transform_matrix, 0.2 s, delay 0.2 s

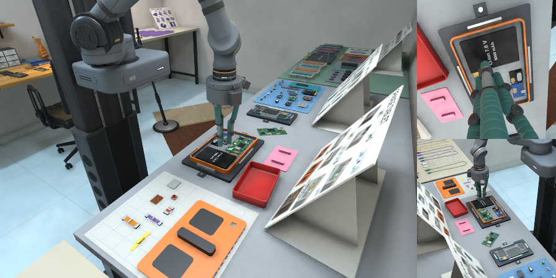R 469 31 82, 0 0 -100, -88 -47 0, 19. Base. Camera 800 -538 488, -48 71 -52, 83 55 -2
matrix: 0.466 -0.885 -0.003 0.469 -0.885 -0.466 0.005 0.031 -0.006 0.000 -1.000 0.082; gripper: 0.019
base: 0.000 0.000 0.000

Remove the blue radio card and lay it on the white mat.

matrix: 0.438 -0.899 -0.001 0.467 -0.899 -0.438 -0.003 -0.086 0.002 0.002 -1.000 0.067; gripper: 0.000
